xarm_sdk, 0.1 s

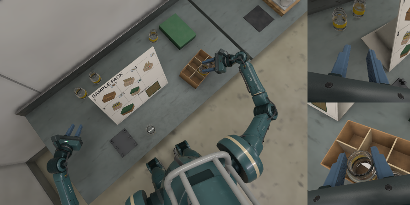R 496 -431 129, 41 62 -67, 83 -55 0, 43. L 527 348 207, 67 -46 -58, -57 -82 1, 30. Base. Camera 270 49 1121, 18 -11 -98, -50 -87 0
right.set_servo_cartesian([496.1, -430.7, 128.8, 179.7, -48.1, 56.6])
right.set_gripper_position(333)
left.set_servo_cartesian([526.5, 348.0, 207.1, 179.3, -54.2, -34.0])
left.set_gripper_position(232)
base.move(0.0, 0.0, 0.0)

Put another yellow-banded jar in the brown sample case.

right.set_servo_cartesian([495.3, -431.0, 107.2, 179.7, -48.0, 56.6])
right.set_gripper_position(259)
